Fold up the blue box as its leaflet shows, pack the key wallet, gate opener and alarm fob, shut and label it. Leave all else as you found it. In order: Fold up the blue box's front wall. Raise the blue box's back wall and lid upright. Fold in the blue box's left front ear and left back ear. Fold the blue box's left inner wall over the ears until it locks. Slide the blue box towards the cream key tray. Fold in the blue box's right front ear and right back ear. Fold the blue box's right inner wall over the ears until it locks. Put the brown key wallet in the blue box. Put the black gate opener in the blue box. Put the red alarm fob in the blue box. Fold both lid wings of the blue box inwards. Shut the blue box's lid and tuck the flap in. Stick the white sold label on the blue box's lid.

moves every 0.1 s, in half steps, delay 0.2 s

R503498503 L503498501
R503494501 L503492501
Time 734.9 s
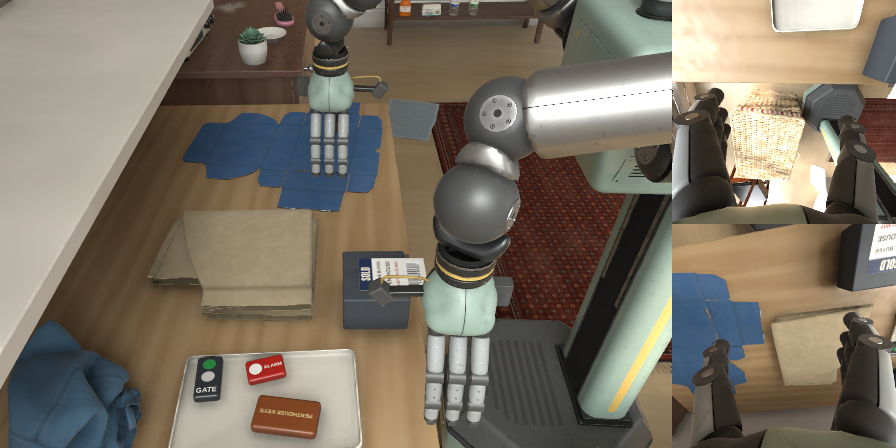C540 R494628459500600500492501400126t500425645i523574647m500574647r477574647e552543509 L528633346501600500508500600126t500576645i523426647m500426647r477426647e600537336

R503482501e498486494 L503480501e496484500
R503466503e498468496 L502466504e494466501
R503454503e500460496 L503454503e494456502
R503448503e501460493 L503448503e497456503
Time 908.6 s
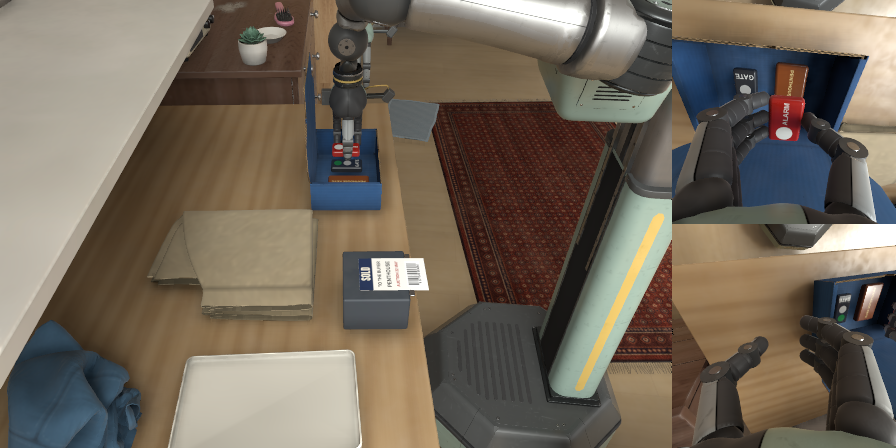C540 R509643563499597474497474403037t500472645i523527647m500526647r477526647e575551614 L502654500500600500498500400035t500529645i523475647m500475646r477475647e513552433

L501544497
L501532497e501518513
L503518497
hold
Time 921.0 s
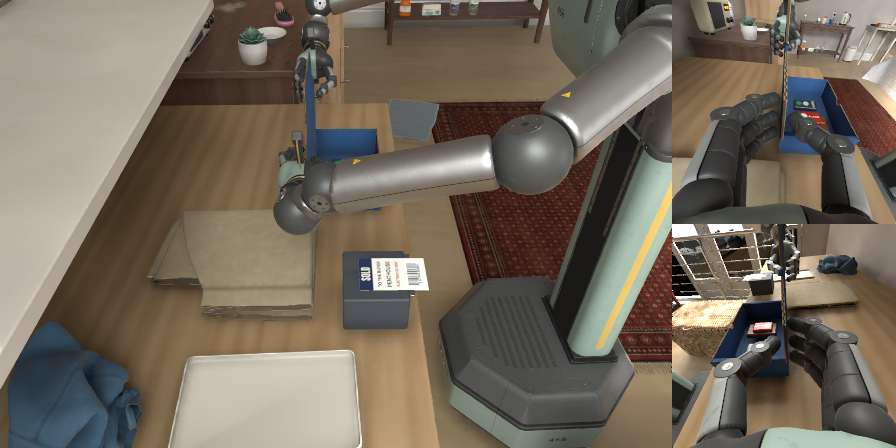C540 R484642545501524403400501500004t500490643i523511646m500511646r477511646e559594613 L482643469502525597600499498005t500511643i523488646m500488646r477489646e561588394

Rt500518491i500490496m500489496r500490496 Lt500500501i500502500m500502500r500502500
Rt500496502i500501501m500501501r500501501 Li500503501m500503501r500503501
Rt500501500i500499500m500499500r500499500 Lt500500501i500500501m500500501r500499500
Rt500510495i500495498m500494498r500495498 Lt500489495i500505498m500505498r500504498
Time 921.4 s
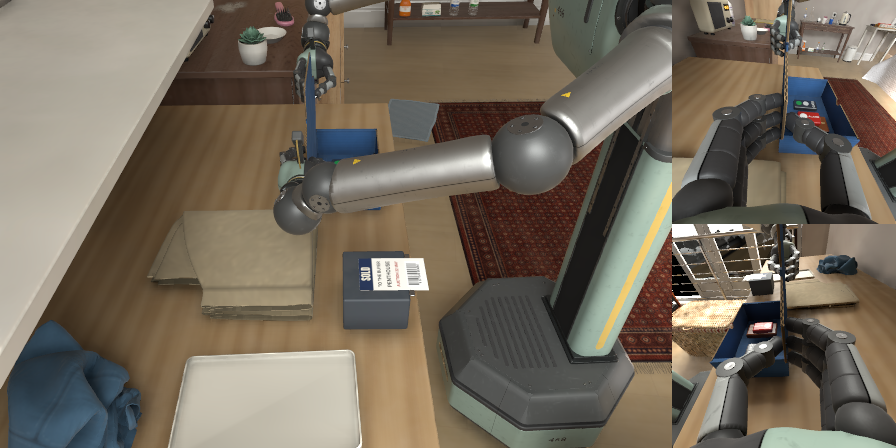C540 R484642545501524403400501500000t500493642i523509645m500509645r477509645e559594613 L482643469502525597600499498001t500509643i523490646m500490646r477490646e561588394

Rt500521488i500489495m500489495r500489495 Lt500480489i500509495m500510495r500509495
Lt500479487i500511494m500511494r500510495
Ri500489496m500489495r500489495 Lt500479488i500512494m500513494r500512495
Li500512495
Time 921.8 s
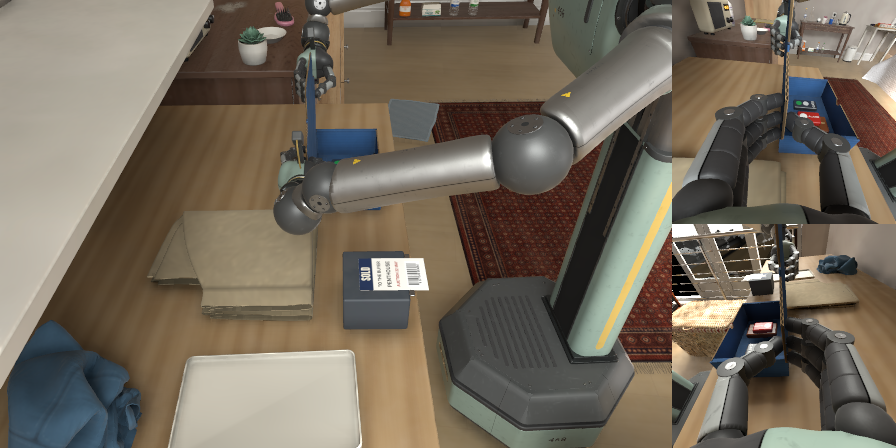C540 R484642545501524403400501500000t500493642i523509645m500509646r477509645e559594613 L482643469502525597600499498000t500508643i523491646m500492646r477491645e561588394

Lt500480489
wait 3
R509502501 L506500504
R510504502 L507502506
hold
R509502501500500500500
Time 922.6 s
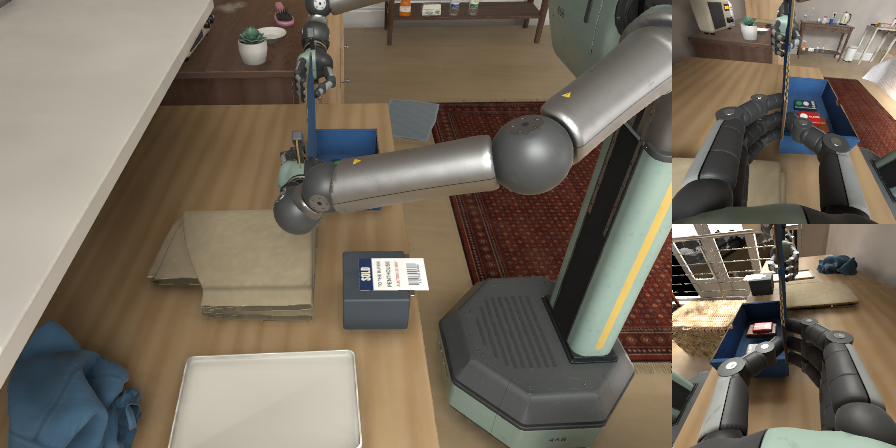C540 R484642545500524403400501500000t500493642i523508645m500509645r477509645e559594613 L482643469502525597600499498000t500507643i523492645m500492646r477492645e561588394

hold
hold
R514506498500508500500 L509502505500490500500
R516506497500518500500 L513502505501482502500
R520506500500524500500 L518502506501478502500
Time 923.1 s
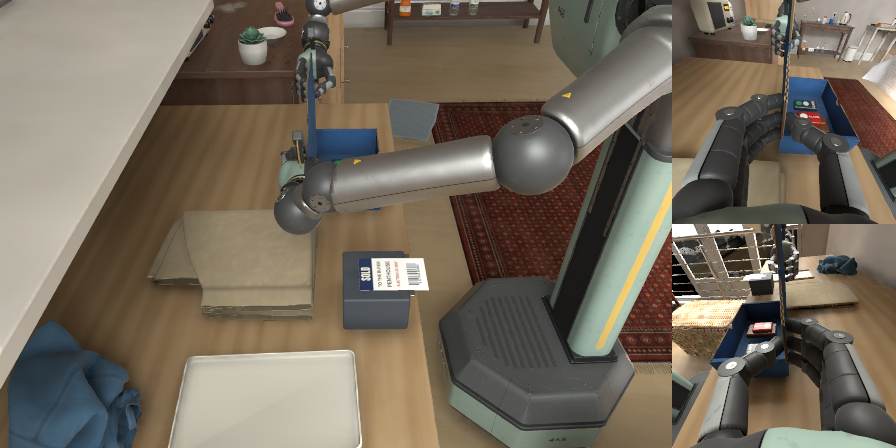C540 R483642545500524403400501500000t500494642i523508645m500509645r477509645e559594613 L482643470501525597600499499000t500507643i523492645m500492646r477492645e561588394

R520506500501528502500 L518502506500476500500
R517506499501530502500 L518502506500472500500
R518506497498532501500 L517502508501470502500
R518506497498532501500 L517502508501470502500t500481489i500510496r500513494
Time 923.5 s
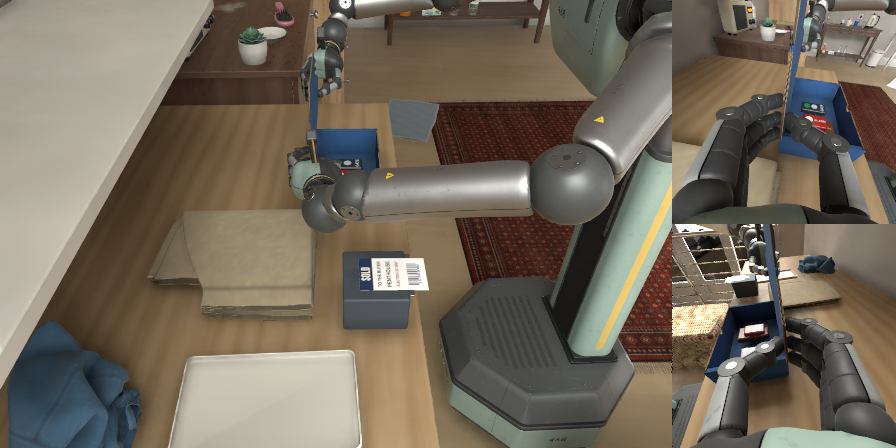C540 R486642545481525405402499519000t500494642i523508645m500509645r477509645e575607622 L484643470484525596599500516000t500507643i523493645m500492646r477491645e571594385

R519506494500532500500t500517491i500491496m500488495r500487495 L517502510502470499500
R518506492500530500500 L516502513502470499500
R518506492497530499500 L517502514500470500500
R518506490497530499500e537532489 L518502516500470500500r500515493e523514492
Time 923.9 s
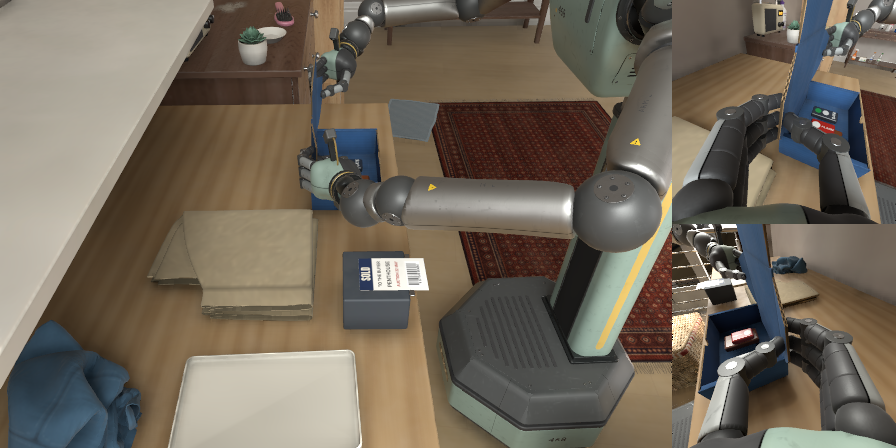C540 R488642544459525412409498542000t500494642i523508645m500509645r477510646e593617627 L487643470462524589592501539000t500506643i523493645m500492646r477490646e583599378

R518506486497532499500r500485493e533530486 L517502519502470499500
R518506486498530501500e526534478 L517500519502472499500
R517506484498530501500 L515500520502472499500
R514506483498530501500 L514502522503470501500
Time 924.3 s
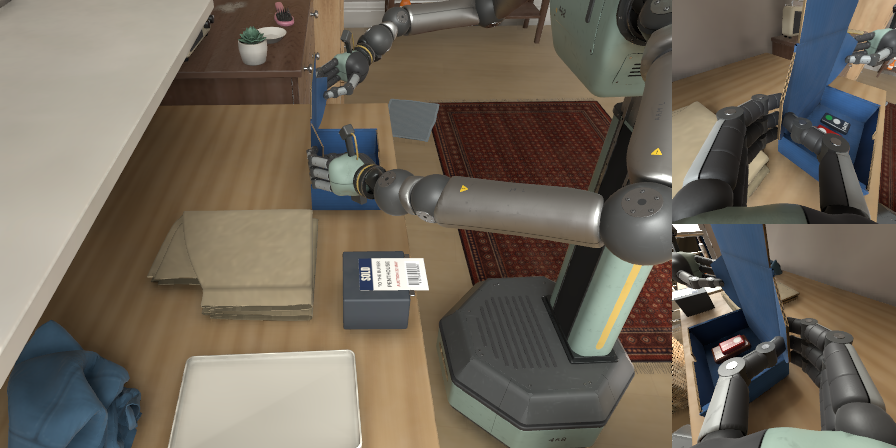C540 R491642543440524424421499561000t500494642i523508645m500509646r477510646e606621629 L489643471443525578581501559000t500506642i523493646m500492646r477490646e591601374

R514506483497530499500 L514502522501470502500
R512506482499530498500 L512502523500472500500
R512506482500530500500 L510502524500470500500
R512506482498530501500 L510502524501470502500
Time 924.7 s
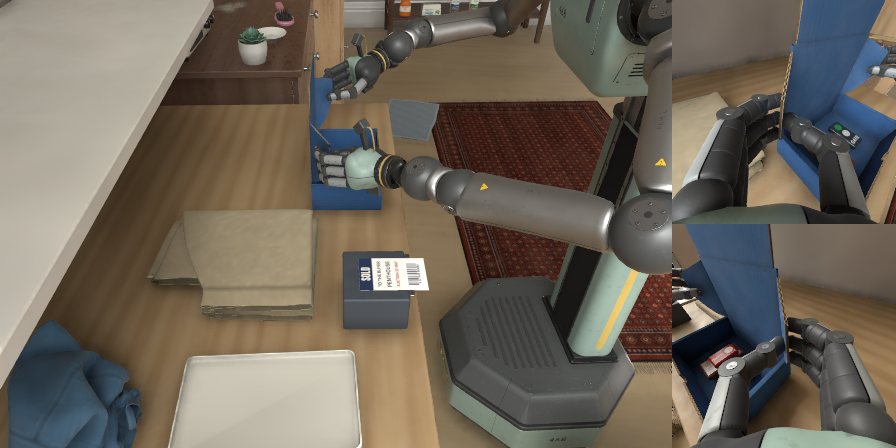C540 R493642541423524441439499580000t500494642i523509645m500509646r477509645e617629624 L492643473425524562564501577000t500506643i523492646m500492646r477491645e596606375

R510506483498530501500r500488495 L510502524501472502500
R507506482498530501500 L508502525500472500500
R506506482498530501500 L508502525500470500500t500482490i500512494e488546542
R506506482500528500500 L507502525501470502500e486550549
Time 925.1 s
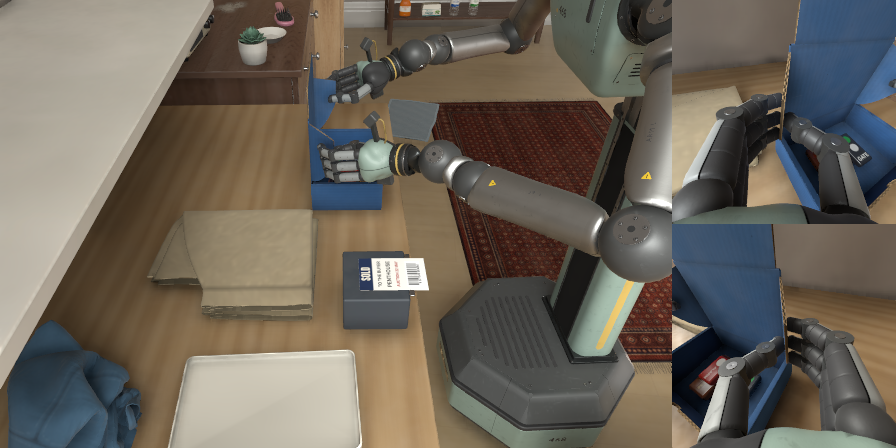C540 R494642538411523461460499591000t500494642i523509646m500509646r477509645e624639613 L493643476413524543544501590000t500506643i523492646m500492646r477491645e596616381

R506506482499530498500 L505502526501470502500e486556560
R506506482497530499500 L505502526501470502500e485556567
R503506481498528501500 L505502526499472503500
R501506482500524500500 L505502526498474501500
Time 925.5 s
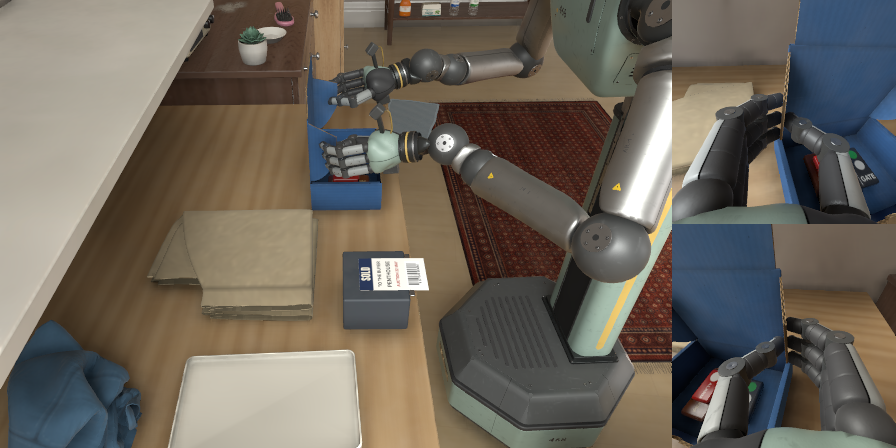C540 R495642535405523481481500598000t500494642i523509646m500509646r477509645e628648594 L494643479405524522523500597000t500507643i523492646m500492646r477491645e594629394

R498506481500520500500 L501502528500480500500
R496506480500516500500e467516416 L499502529499486503500
R494506481500514500500e463512424 L497502528498488501500
R493504479500512500500e468508425 L495502530498488501500
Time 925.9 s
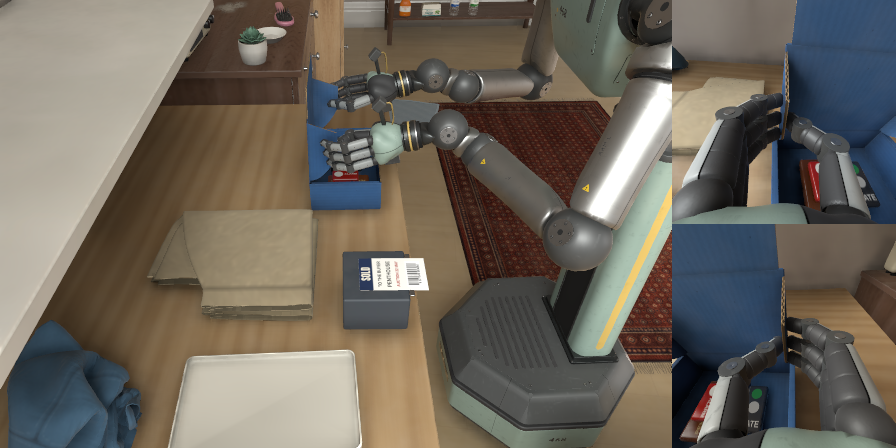C540 R495642532403523497497500600000t500494642i523510646m500509646r477508645e627653577 L494643482403523507507500600000t500507643i523491646m500492646r477492645e591638410

R493506479499510498500 L495502530498488501500
R494506481499508498500i500487494 L497502528498492501500r500511495e499512538
R498506486 L500502522498496501500
R501506491502500499500
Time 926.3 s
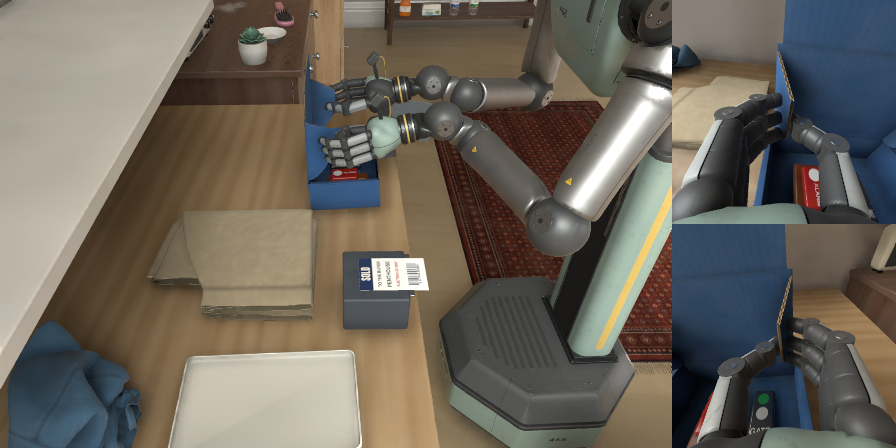C540 R493642529403523505506501600000t500493643i523511646m500509646r477507645e624654566 L492643485403523498498500600000t500508644i523490646m500492646r477493645e590642423

Rt500519489i500486495r500491496
hold
R500506500499494498500 L502502510497506499500
R503504512499486498500 L504502500497514499500
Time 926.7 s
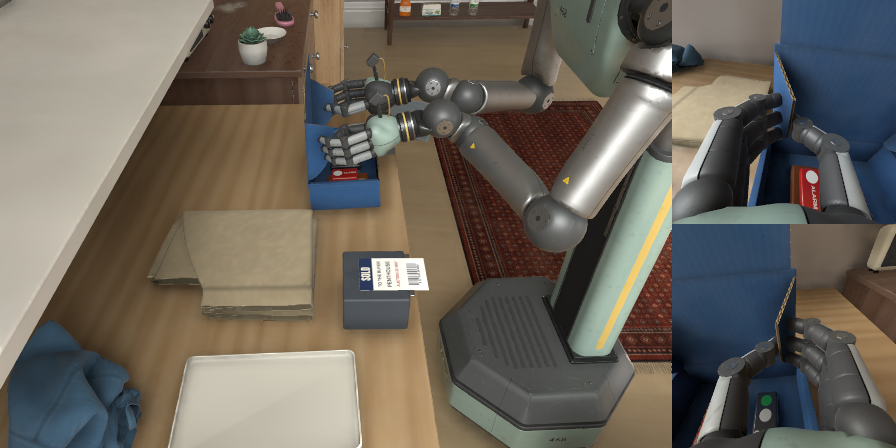C540 R493642528403523507507500600000t500492643i523511646m500509646r477507645e624654565 L492643486403523497496499600000t500508644i523490646m500492646r477493645e590643425

R506504524501480497500 L507500491499520498500
R505504526501478497500 L507500486498522496500
R503504527501478497500t500513493i500492497m500492497r500494498 L504500485497522499500t500486493i500509497m500508497r500507498
R500504522501480497500t500503499i500499500m500498500r500498500 L502500490498520501500t500497499i500501500m500502500r500502500
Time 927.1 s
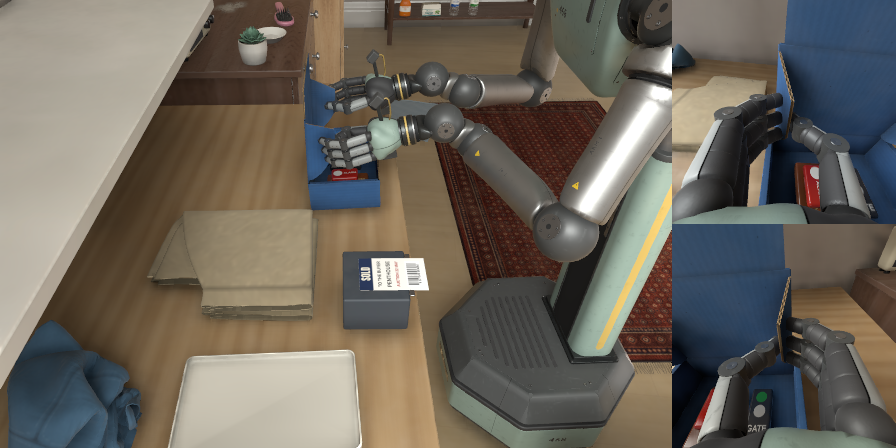C540 R494642531403524497497500600000t500493643i523510646m500508645r477507645e625654573 L493643483403524505505499600000t500508644i523491646m500492646r477493645e591641416

R501504517499480498500t500499500i500501500m500501500r500500499 L501502493498520501500t500501500i500499500m500499500r500500499
R500504515500480500500i500502500r500500499 L501502493498520501500t500501500i500498500r500500499
R500504515500482500500i500500499m500499499r500498499 L501502493500520500500t500499499i500500499m500501499r500501499
R499504513500482500500i500501500m500500499r500499500 L500500496500520500500t500499500m500501500
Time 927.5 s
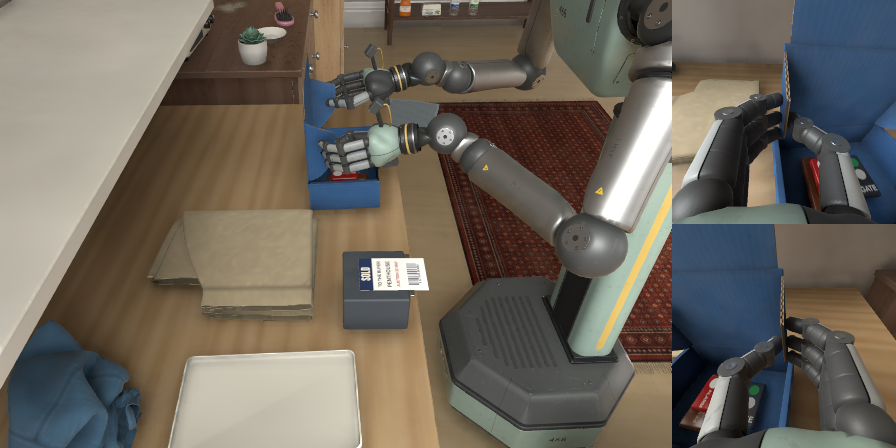C540 R494642535405525482481500598001t500491644i523511646m500510646r477509645e626649593 L493643480405525520521500598001t500509644i523490646m500491646r477491645e595631397

R500502511500482500500t500498500i500503500m500502500r500502500 L499500498500518500500t500502500i500497500m500498500r500499500e499450446
R501502508500482500500t500492500i500507500m500507500r500507500 L500500500501518502500t500508500i500493500m500493500r500494500
R501502508497484499500t500485501i500510501m500512501r500513501 L502500499501516502500t500514500i500490501m500487500r500487501
R501502508497490499500t500486501i500510501m500512501r500513501 L503500501500510500500t500514500i500489501m500488500r500482501
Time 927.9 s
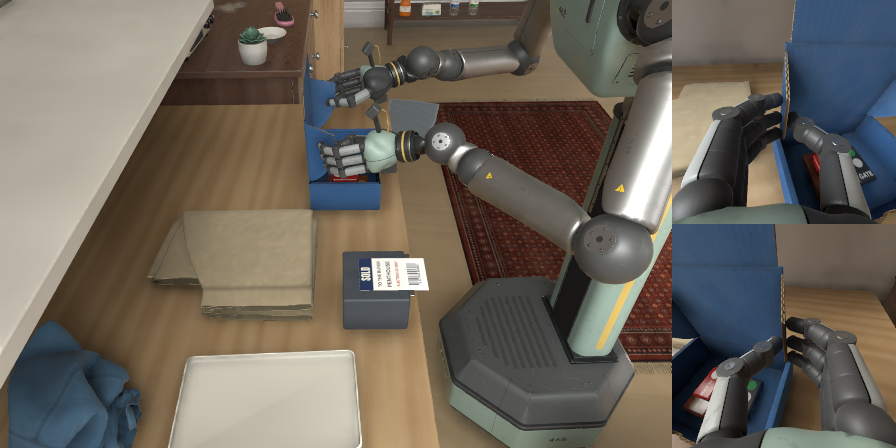C540 R494643536408525469468500595005t500489644i523513646m500512646r477511645e625644604 L492643478409525533534500594005t500511644i523488646m500489646r477490645e595623387

Rm500507501r500509501 Lm500492501r500488501
Rm500503500r500503500 Lt500505501r500495501
Rm500501500r500501500 L503500503r500501500
Lr500502500
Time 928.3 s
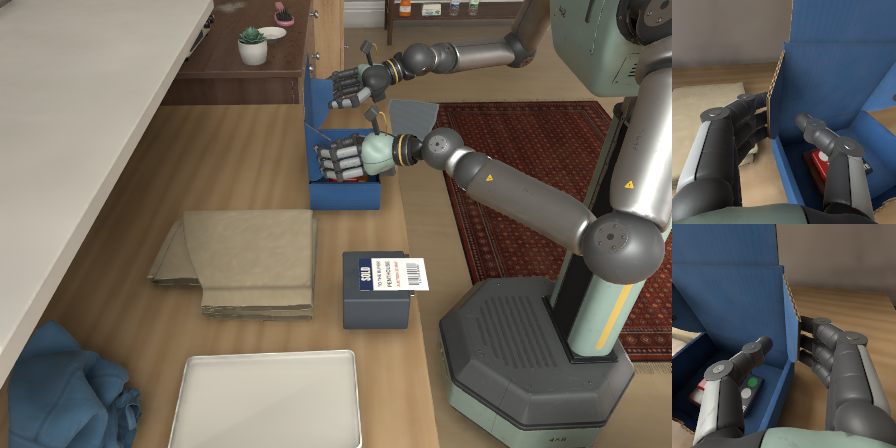C540 R493643537410525465464501593028t500477645i523522647m500522647r477523646e624642608 L492643478411526537538500592028t500523644i523478646m500478646r477475646e596621385

Lr500502500
L504502505
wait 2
R512502519501486502500t500499500i500501500m500502500r500501500 L512500493500514500500m500499500
R522502532501472502500t500498500i500502500m500503500r500502500 L522500480500530500500t500501500i500499500m500498500r500499500
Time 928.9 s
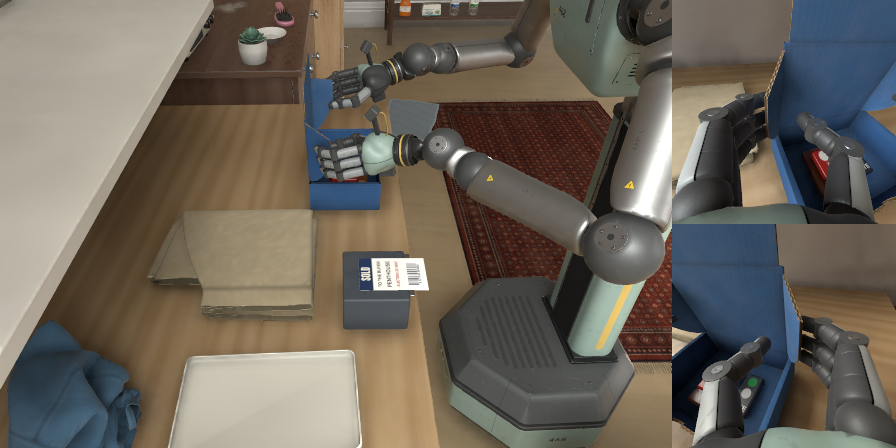C540 R493642537410525465464501593030t500475645i523523647m500523646r477523646e624642608 L493643478411525537538500592030t500525645i523477647m500477647r477476646e596621385

R528502536500466500500t500497500i500503500m500503500r500503500 L527500471498534501500t500503500i500497500m500497500r500497500
R526502535499466498500i500502500r500502500 L525500472500534500500t500501500i500499500m500499500r500499500
R516500532499466498500t500497500i500502500m500502500r500502500e460452550 L515498474500536500500t500503500i500497500m500497500r500497500
R506496530499466498500 L505494476500536500500
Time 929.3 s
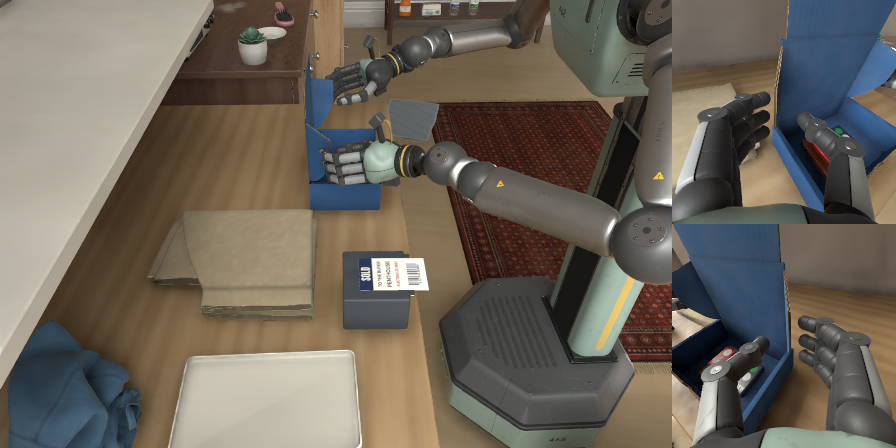C540 R498642542420525445444500583035t500473645i523525647m500525647r477525646e624630623 L497643473422525557558500581033t500526645i523475647m500475647r477475646e601609374

R497492528500466500500 L496490480500534500500
R489488526500466500500i500501500r500501500 L488486481500534500500
R488486527499466498500 L486486482500534500500
R485486526499466498500 L483484481500534500500
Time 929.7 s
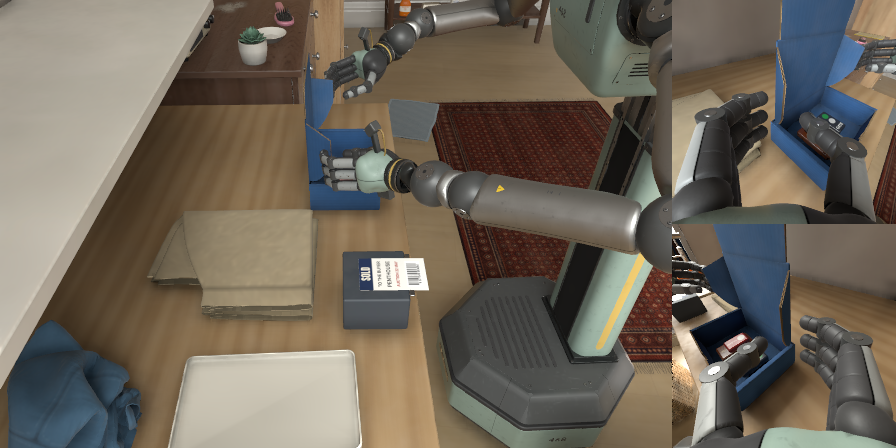C540 R498640547437525427424500565038t500471645i523526647m500527647r477526646e616620632 L497641468439525575577499563037t500528645i523473647m500473647r477473646e600600370

R483490522498466501500 L483488486500534500500
R482492519498466501500 L480490489500536500500
R477496512500466500500 L477494497500536500500
R474500505500464500500 L473498503500536500500
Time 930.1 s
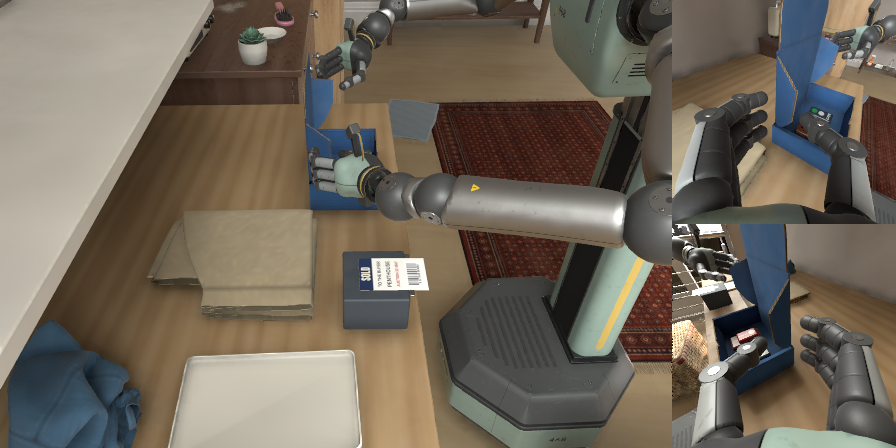C540 R494638551458524412410501543038t500471645i523527647m500527647r477527646e602614633 L493638464461525589591499541038t500528645i523473647m500473647r477473646e593597372

R473500503500464500500 L472500505500536500500
R472498501500466500500 L475500507500534500500
R478498500500470500500 L481500506498530501500
R488498497497474499500 L485500506498524501500
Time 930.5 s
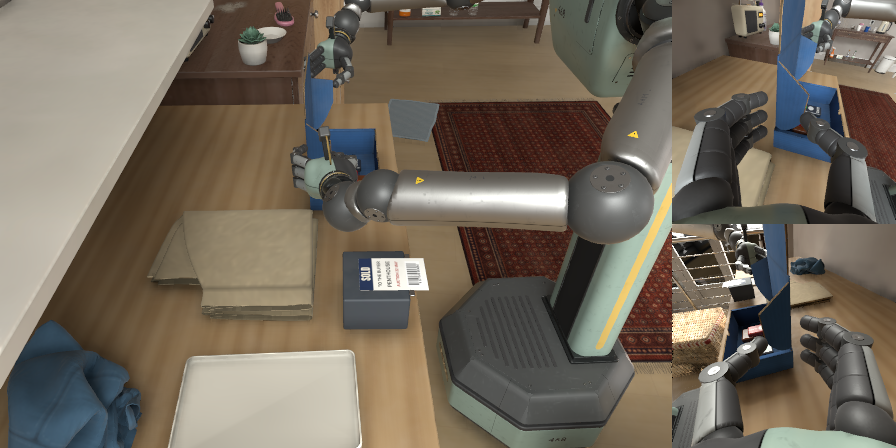C540 R489638551480524405402501521038t500471645i523527647m500527647r477527646e586609628 L487638464483524595598499518038t500528645i523473647m500473647r477473646e581596378

R492498497497478499500 L490498507500522500500
R492494501501486502500 L496498506500516500500
L500498504
hold
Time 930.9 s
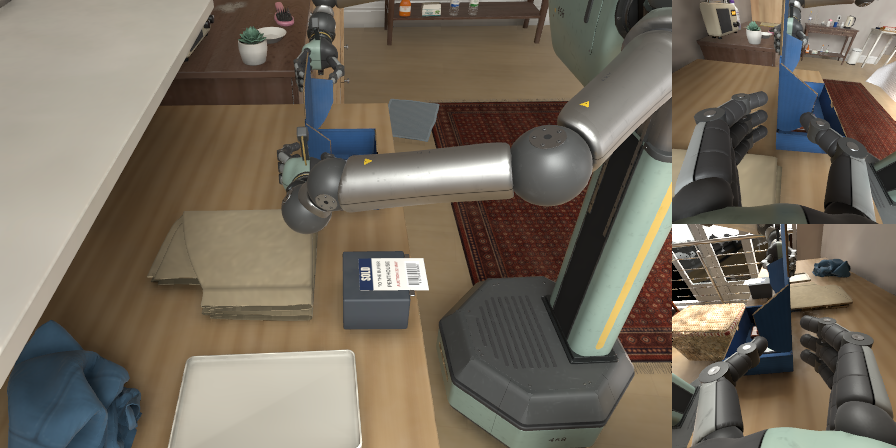C540 R485638551498523403400502503038t500471645i523527647m500527647r477527646e564596618 L483638465500524597600499500038t500528645i523473647m500473647r477473646e565589389

R512500497
hold
R506504489 L505506513
R505506476e484506477 L505508526
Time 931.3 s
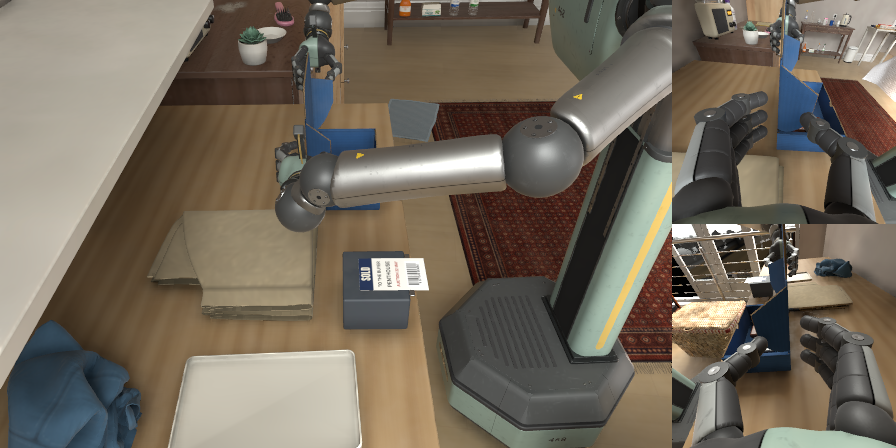C540 R484637551499524403400501501038t500471645i523527647m500527647r477527646e560592615 L483637465501524597600499499038t500528645i523473647m500473647r477473646e563587392

R506506469500500500500e490508482 L508508534
R510506472e491508484 L510504533
R512504473e492508482 L513502529
R516502476e490512481 L515502526
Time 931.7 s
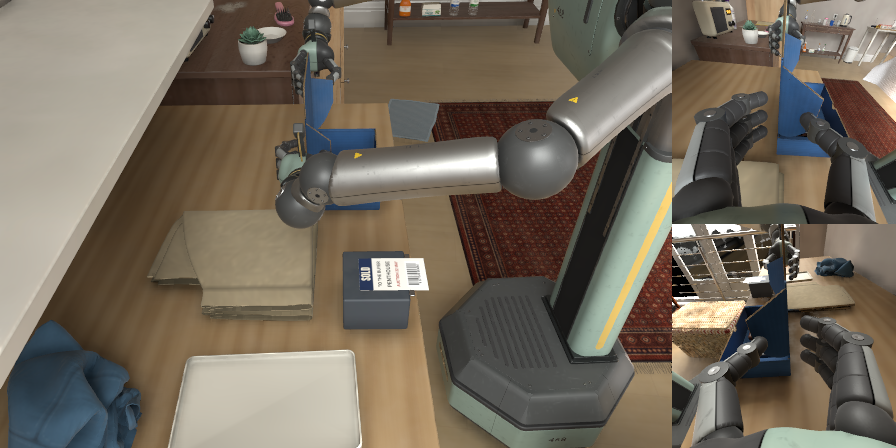C540 R484638546499524403400501501038t500471645i523527647m500527647r477527646e562595617 L483639470502524597600499499038t500528645i523473647m500473647r477473646e562589393

R516500480e488512477 L517502525500500500500
R513502484 L516502523t500501500
R508500483 L512500523
R508500483 L509502522
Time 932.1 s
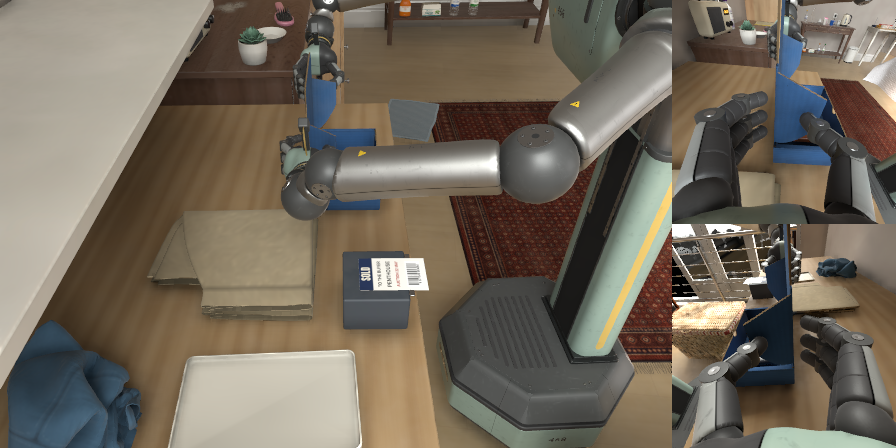C540 R486638541499524403400501501038t500471645i523527647m500527647r477527646e565598618 L485639475501524597600499499037t500528645i523473647m500473647r477473646e563591393

R508500488t500500501 L508502518t500501499
R507502495
hold
Lt500501500
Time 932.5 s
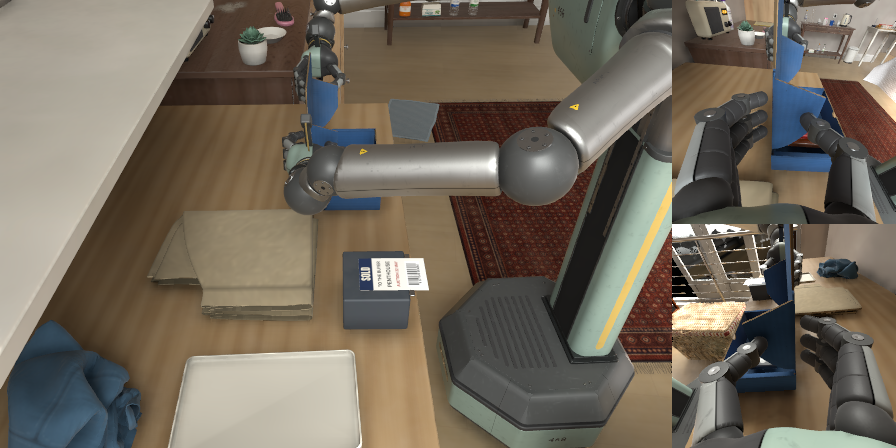C540 R486638539499524403400501501038t500471645i523527647m500527647r477527646e565599617 L485639477502524597600499499038t500528645i523473647m500473647r477473646e563592393

hold
hold
Lt500501501
R507500497
Rt500500499
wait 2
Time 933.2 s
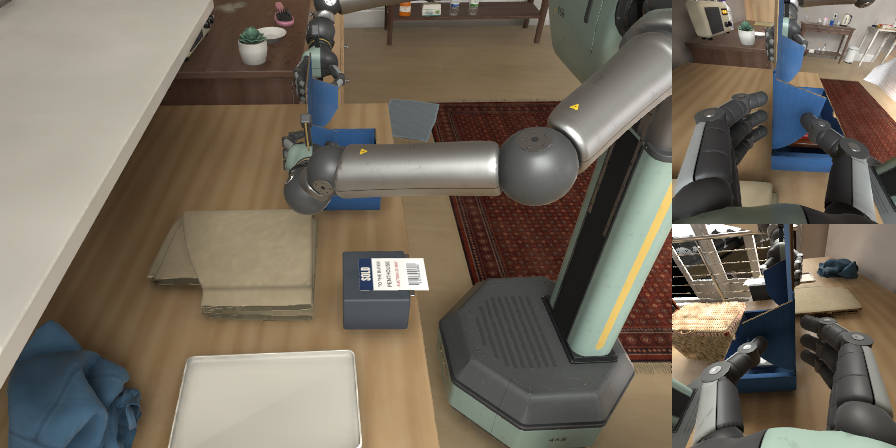C540 R486638538499524403400501501038t500471645i523527647m500527647r477527646e565599617 L485639477501524597600499499038t500529645i523473647m500473647r477473646e563592393

hold
R509502490499504503500 L510502513499494503500
R509502481500510504500t500501500i500499500m500499500r500499500 L511502521499488503500t500499500i500501500m500502500r500501500
R510502478502512504500t500503500i500498500m500498500 L512502523501488502500t500497500i500502500
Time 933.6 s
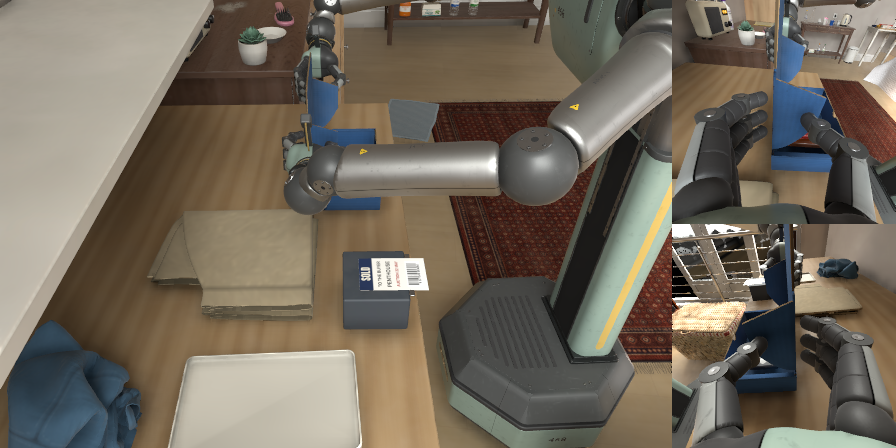C540 R486638538499524403400501502038t500471645i523527647m500527647r477527646e565600617 L485639477501525597600500499038t500529645i523473647m500473647r477473646e563592393

R507500480499510503500t500508498i500495499m500496499r500496499 L509500522501490502500t500492498i500504499m500505499r500504499
R503502481498508501500t500515496i500491498m500491498r500492498 L505500522501492502500t500485496i500508498m500508498r500508498
R501502482500508500500t500521493i500488497m500488497r500488497 L500500522500494500500t500484495i500509498m500509498r500509498
R501502482500506500500t500516495i500491498m500491498r500491498 L500500522500494500500t500480493i500511498m500511497r500511498
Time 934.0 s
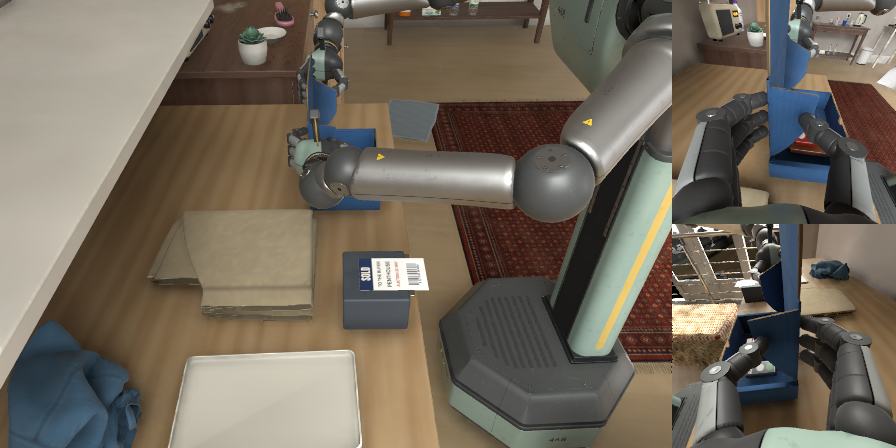C540 R487638533490524403400498510030t500477643i523524646m500524646r477524646e572607620 L486639482492524597600502508030t500524644i523476646m500476646r477476646e568597390

R502502484498506501500t500512495i500493498m500493498r500493498 L502500521500494500500t500486494i500508498e490504513
R502500484498506501500t500507497i500495498m500495498r500495499 L502500519500494500500t500486495i500510498m500511497r500511498
R499500487t500506497i500495498m500495498r500495498 L501500517500496500500t500489496i500510497m500511497r500511497
R498500490500502500500t500506498m500495499r500495499 L499500513t500491497i500509498m500510498r500511497
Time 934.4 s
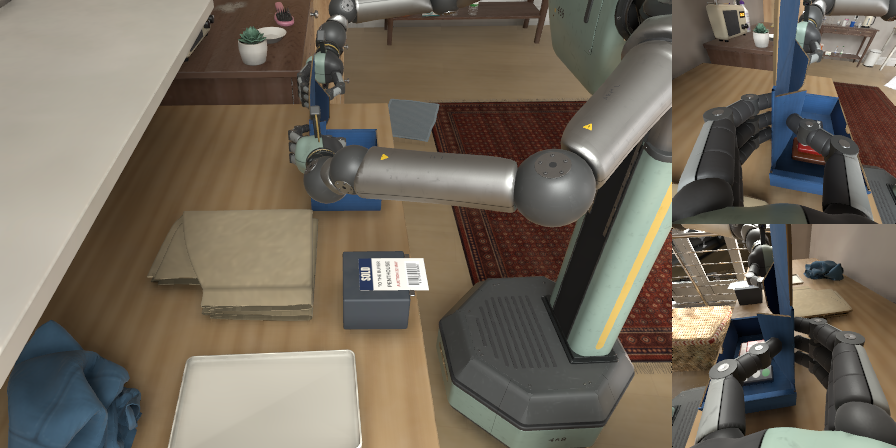C540 R486639529486524404401498514009t500489639i523516644m500516644r477517644e574610619 L485639485488525596599501512007t500509639i523485644m500485644r477484644e569598390

R498500494t500511496i500491498m500491498r500490498 L498500512t500491497i500509498m500509498r500510497
R497500497m500491498 L496500510t500490497m500509498
R497500497i500491498m500491498r500491498 L498500510t500489496i500509497m500509497r500509497
R498500496t500509497i500491498m500492498 L498500510t500488495i500510496m500510497r500509497
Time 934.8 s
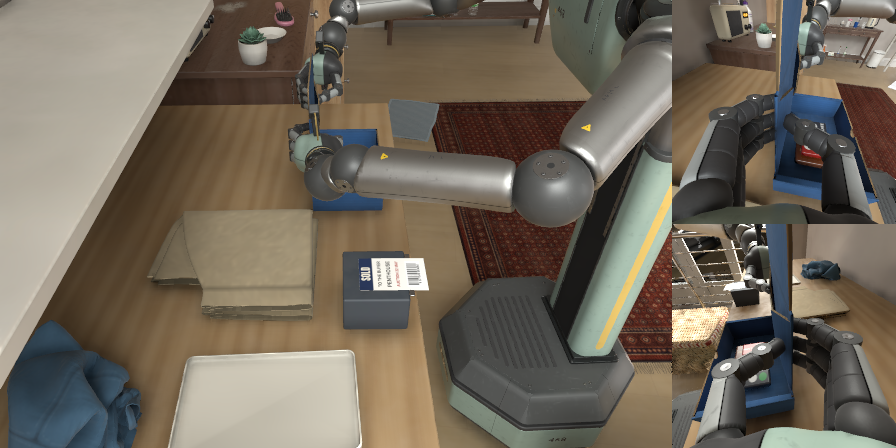C540 R485639528485525404401498515001t500494638i523512643m500512643r477512643e574610619 L484639486487524596599501513001t500507639i523489644m500489644r477488644e569599390

R498500494m500492498r500493498 L498500510r500510497
Rt500510497m500492498r500493498 Lt500488495i500511496
Rt500511496i500490497m500491498r500492498
Rr500491497
